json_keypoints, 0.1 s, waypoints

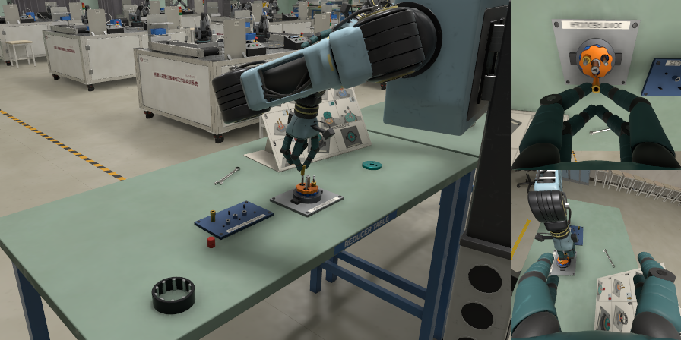R 418 -217 345, 30 76 -57, 95 -22 21, 112, tips 19 -66 131, 19 66 131, -19 66 131, -19 -66 131. L 385 -37 99, 15 -3 -99, 18 98 0, 6, tips 18 11 130, 19 -11 131, -19 -5 130, -19 5 130. Base. Camera -191 931 525, 55 -75 -37, -81 -59 -1
{"right": {"points": [382.1, -308.3, 414.2, 355.4, -202.7, 331.3, 480.9, -231.3, 359.2], "thumb": [18.6, -65.9, 131.1], "index": [18.6, 65.7, 131.2], "middle": [-18.6, 65.7, 131.2], "ring": [-18.6, -65.7, 131.2]}, "left": {"points": [366.2, -33.2, 217.5, 386.9, -23.6, 99.0, 382.2, -49.6, 99.0], "thumb": [18.4, 11.4, 130.1], "index": [18.6, -11.3, 130.7], "middle": [-18.6, -4.9, 129.9], "ring": [-18.6, 5.3, 129.8]}, "base": [0.0, 0.0, 0.000]}

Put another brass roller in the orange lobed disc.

{"right": {"points": [381.6, -307.7, 414.5, 354.9, -202.1, 331.5, 480.4, -230.7, 359.4]}, "left": {"points": [366.2, -34.4, 212.8, 386.2, -26.9, 94.3, 382.6, -46.6, 94.2], "thumb": [18.4, -3.1, 122.7], "index": [18.6, 12.8, 117.6], "middle": [-18.6, 15.9, 117.0], "ring": [-18.6, -15.6, 117.0]}, "base": [0.3, 0.0, 0.000]}
